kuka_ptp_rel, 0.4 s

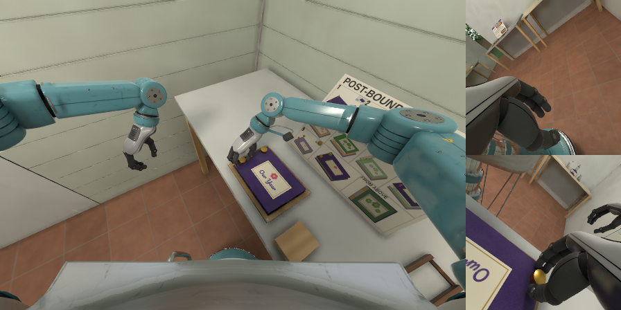R joints 82 23 -93 77 113 -63 -71, 460 -36 883, 0 -1 -100, -42 91 -1, 29, tips 15 25 124, 24 68 125, 7 69 125. L joints 97 38 -107 87 102 -108 -162, 431 287 927, 0 0 -100, 86 -52 0, 33, tips 15 -23 124, 24 -70 125, 7 -71 126. Torso joints 315. Base. Head 0 54. Camera 138 0 1361, 58 0 -81, 0 -100 0

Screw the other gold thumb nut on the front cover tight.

R: PTP_REL {A1 -0.19, A2 -9.35, A3 1.64, A4 -14.50, A5 1.66, A6 -17.38, A7 -23.56}
L: PTP_REL {A1 0.01, A2 -0.06, A3 0.01, A4 0.02, A5 0.03, A6 -0.02, A7 0.10}
L: GRIP(32.8)
